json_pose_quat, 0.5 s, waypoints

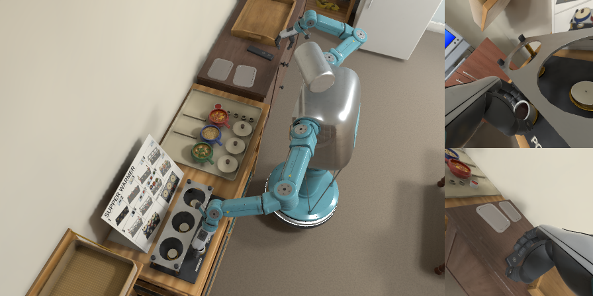R 355 -438 178, 0 0 -100, 99 16 0, 37, tips 15 21 124, 24 73 125, 7 73 125. L 395 763 37, 0 0 -100, -17 -99 0, 39, tips 15 -18 124, 24 -72 125, 6 -72 125. Base. Camera 165 1256 1579, 17 -54 -82, -94 -33 3
{"right": {"position": [0.355, -0.438, 0.178], "rotation": [0.001, 0.646, 0.763, 0.000], "gripper": 0.037, "thumb": [0.015, 0.021, 0.124], "index": [0.024, 0.073, 0.125], "middle": [0.007, 0.073, 0.125]}, "left": {"position": [0.395, 0.763, 0.037], "rotation": [0.001, -0.996, 0.085, 0.002], "gripper": 0.039, "thumb": [0.015, -0.018, 0.124], "index": [0.024, -0.072, 0.125], "middle": [0.006, -0.072, 0.125]}, "base": [0.000, 0.000, 0.000]}

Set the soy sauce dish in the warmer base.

{"right": {"thumb": [0.015, 0.020, 0.124]}, "left": {"position": [0.396, 0.762, 0.051], "gripper": 0.055, "thumb": [0.015, -0.008, 0.124], "index": [0.024, -0.083, 0.125], "middle": [0.006, -0.083, 0.125]}}
